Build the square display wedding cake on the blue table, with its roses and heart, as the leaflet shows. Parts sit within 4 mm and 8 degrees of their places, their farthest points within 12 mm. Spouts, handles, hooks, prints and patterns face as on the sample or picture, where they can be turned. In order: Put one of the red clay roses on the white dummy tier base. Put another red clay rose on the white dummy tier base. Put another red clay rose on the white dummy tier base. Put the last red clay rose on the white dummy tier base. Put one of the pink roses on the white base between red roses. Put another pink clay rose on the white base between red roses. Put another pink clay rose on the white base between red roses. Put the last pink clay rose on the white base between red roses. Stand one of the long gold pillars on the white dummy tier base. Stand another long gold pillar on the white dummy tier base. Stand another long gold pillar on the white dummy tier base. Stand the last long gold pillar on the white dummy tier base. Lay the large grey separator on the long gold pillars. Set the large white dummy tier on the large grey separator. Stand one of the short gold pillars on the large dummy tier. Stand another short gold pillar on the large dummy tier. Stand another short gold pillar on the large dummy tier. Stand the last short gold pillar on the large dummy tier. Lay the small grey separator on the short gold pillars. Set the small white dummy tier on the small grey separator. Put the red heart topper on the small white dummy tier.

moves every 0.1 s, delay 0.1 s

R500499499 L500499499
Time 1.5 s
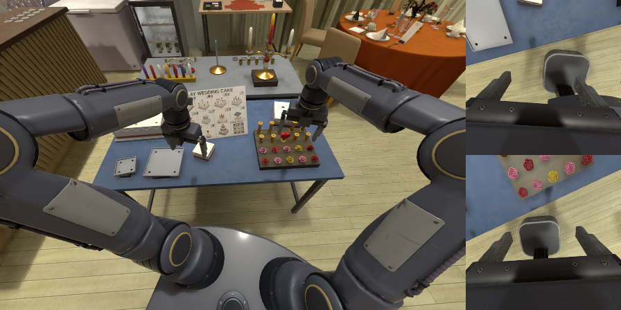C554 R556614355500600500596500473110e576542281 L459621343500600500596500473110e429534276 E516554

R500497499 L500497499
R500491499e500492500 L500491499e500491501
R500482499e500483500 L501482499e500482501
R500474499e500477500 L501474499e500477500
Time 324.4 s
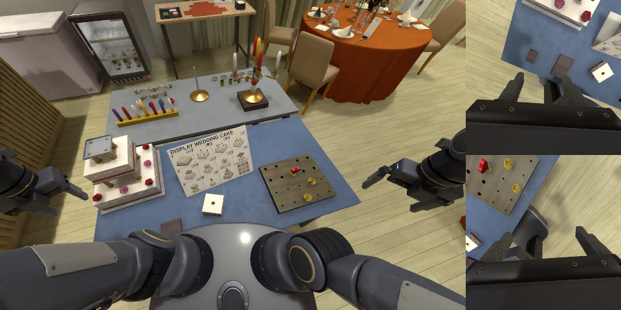C556 R607615293500600500584500445110e583545220 L388616288500600500580500560066e445529242 E499556

L514519525501513501500
L516521526502517501500
L517521525502519501500
L518520524502520501500
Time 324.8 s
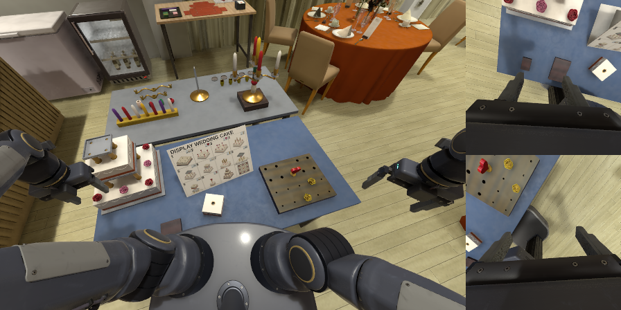C556 R607615293500600500584500445110e583545220 L394624298499600502590500544066e439529243 E499556

L518520524503521500500
L518519522503520500500
L519519521502520500500
L520518519502519500500
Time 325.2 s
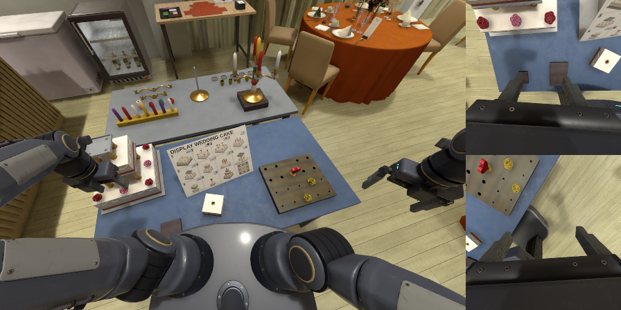C556 R607615293500600500584500445110e583545220 L402633308499600505599500516066e431530246 E499556

L521518518503520500540
L521518517503520500540
L521518516502520500540
L521517514502520499540
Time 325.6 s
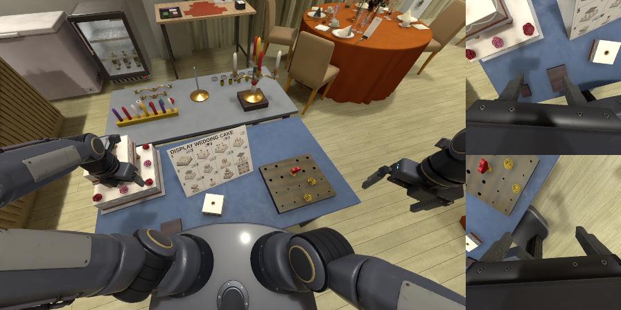C556 R607615293500600500584500445110e583545220 L410640315501600508599500487072e422532251 E499556

L522517513502520499531
L523517511502519499500
L523517511503520499500
L523516509503520499500
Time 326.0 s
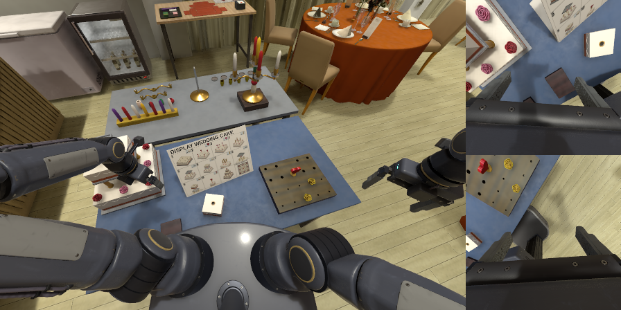C556 R607615293500600500584500445110e583545220 L420648321505599510591500460110e414535258 E499556

L524516508502520499500
L526517506502520499500
L525517505502519498500e482514523
L526518504501520498500e483515524
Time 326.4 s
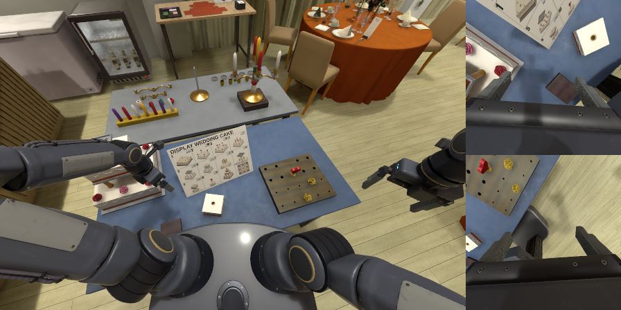C556 R607615293500600500584500445110e583545220 L430655324509599511576500435110e408539266 E499556

L525518503501520498500e486515526
L527519501502520499500e489516528
L527519500502519498500e491516529
L528521498501520498500
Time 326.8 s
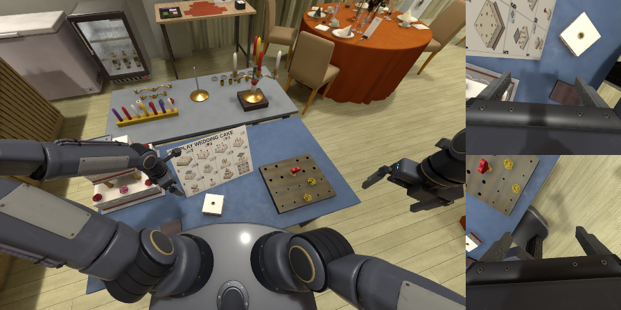C556 R607615293500600500584500445110e583545220 L441663325514598510554500416110e402545277 E499556

L527522497501520498500
L528524495501520498500
L528525495501519498500
L529528493500519498500
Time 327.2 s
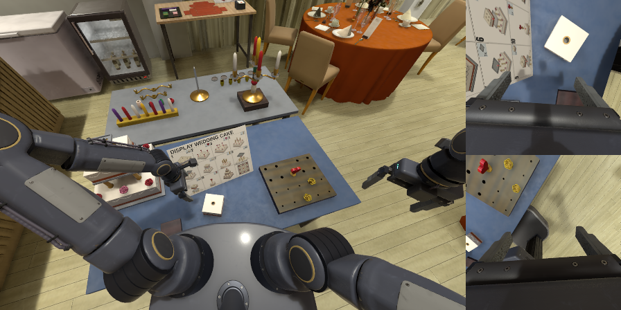C556 R607615293500600500584500445110e583545220 L452673324519598506528500404110e400553291 E499556

L529529492500520498500
L529530491501520498500
L529531489501519498500e518530540
L528530489500515498500e520530537
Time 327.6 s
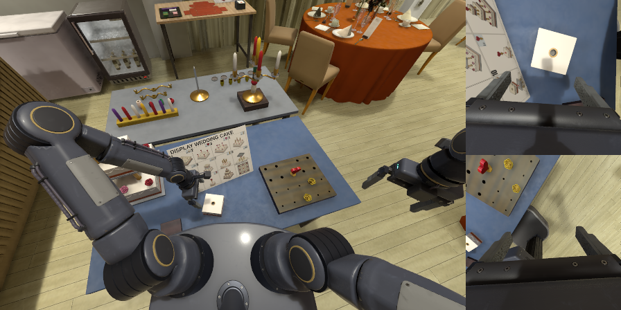C556 R607615293500600500584500445110e583545220 L465685321523597500499500400110e405563308 E499556

L524527490500510499500e521526531
L518520492500505499500
L512513494
L506506497
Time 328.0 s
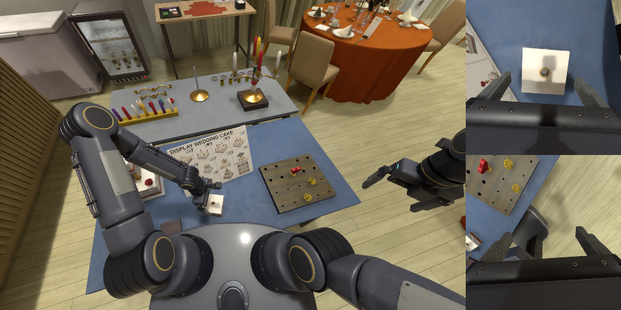C556 R607615293500600500584500445110e583545220 L474695317525597496487500401110e413574321 E498556

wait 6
L500499499
hold
hold
hold
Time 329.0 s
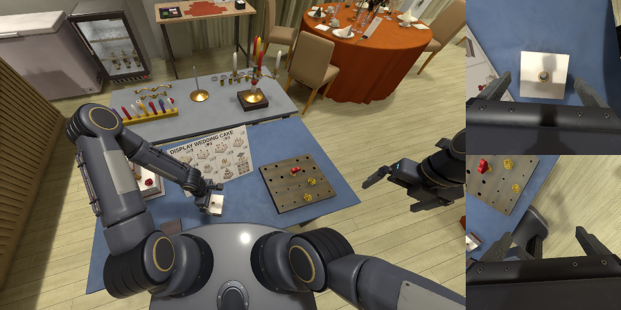C556 R607615293500600500584500445110e583545220 L475696317525597497487500401110e414576323 E499556

L501506498
L503512498
L502514498
L500512499
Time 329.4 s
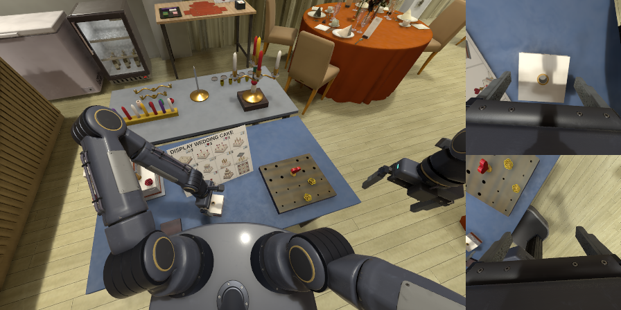C556 R607615293500600500584500445110e583545220 L476699316525597497487500401110e414579324 E499556

L499512499
L500512499
L500512499
L500512499
